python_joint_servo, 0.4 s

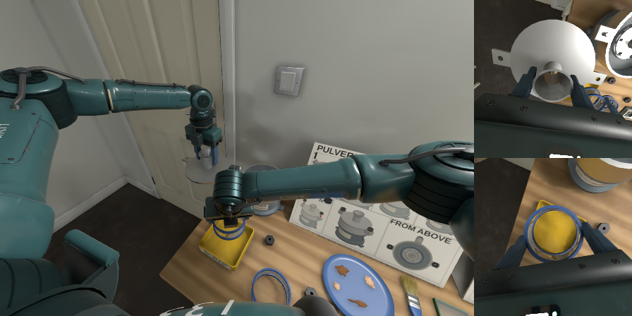R joints 94 -10 -106 94 -108 68 -100, 369 166 129, 30 18 -94, 49 -87 -1, 97. L joints 112 51 -119 89 104 -79 28, 506 310 207, 0 0 -100, -10 -99 0, 57. Torso joints 381. Base. Camera 110 33 563, 74 30 -60, 38 -92 0
right.servo_j([1.642, -0.177, -1.855, 1.635, -1.879, 1.181, -1.738])
right.gripper.move(0.097)
left.servo_j([1.963, 0.885, -2.080, 1.559, 1.824, -1.375, 0.484])
left.gripper.move(0.057)
torso.move(0.381)
base.move(0.000, 0.000, 0.000)

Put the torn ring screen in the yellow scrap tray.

right.servo_j([1.585, -0.212, -1.913, 1.631, -1.947, 1.151, -1.676])
right.gripper.move(0.087)
left.servo_j([1.967, 0.885, -2.079, 1.561, 1.824, -1.379, 0.485])
left.gripper.move(0.048)
